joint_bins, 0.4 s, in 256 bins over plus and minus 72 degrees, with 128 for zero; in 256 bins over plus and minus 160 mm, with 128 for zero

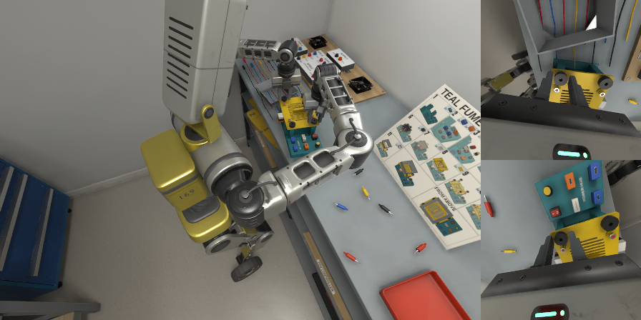R joints 91 6 -89 72 91 -92 5, 486 17 955, 0 0 -100, -87 50 0, 30. L joints 89 44 -85 97 90 -94 -67, 468 195 954, 0 0 -100, 87 -50 0, 30. Torso joints 392. Base. Camera -21 -414 1640, 20 52 -83, 86 -49 -10

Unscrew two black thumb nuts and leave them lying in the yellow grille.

128 128 128 128 128 128 206 0 129 128 127 128 129 128 50 0 128 128 128 128
